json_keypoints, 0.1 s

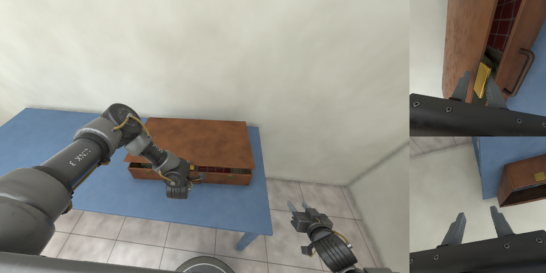R 397 -340 207, 82 2 -57, -2 100 0, 48. L 549 128 182, 81 1 -59, -59 -1 -81, 30. Base. Head 5 48. Camera 129 6 879, 67 6 -74, 9 -100 0
{"right": {"points": [298.5, -341.9, 275.4, 397.5, -374.0, 206.6, 396.3, -306.0, 206.8]}, "left": {"points": [451.4, 126.9, 252.4, 533.9, 127.8, 161.7, 563.3, 128.3, 202.4]}, "base": [0.0, 0.0, 0.000], "head": [0.088, 0.839]}

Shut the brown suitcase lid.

{"right": {"points": [298.6, -341.8, 275.4, 397.5, -373.8, 206.6, 396.4, -305.8, 206.9]}, "left": {"points": [450.7, 126.6, 246.2, 533.5, 127.7, 155.6, 563.4, 128.0, 197.5]}, "base": [0.1, 0.0, 0.000]}
